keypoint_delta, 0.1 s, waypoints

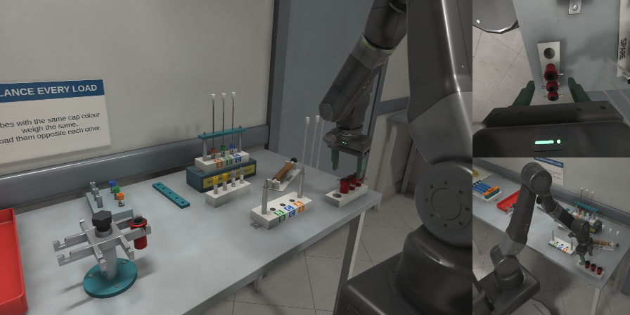R 347 343 821, 18 97 17, -66 -1 75, 68. Camera 443, 1 36 93, 100 -3 0

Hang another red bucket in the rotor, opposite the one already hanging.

R502515503498500498501500500
